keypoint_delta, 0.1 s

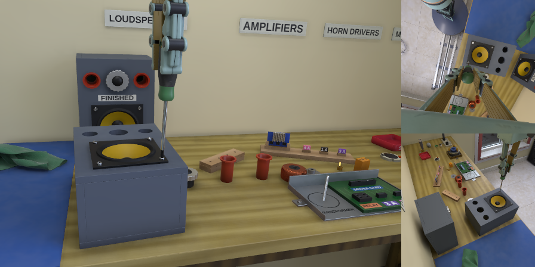R -51 57 561, 0 100 0, -42 0 91, 31. Camera 369, 2 31 95, 100 -5 0

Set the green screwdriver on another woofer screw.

R500508499481500501517500500
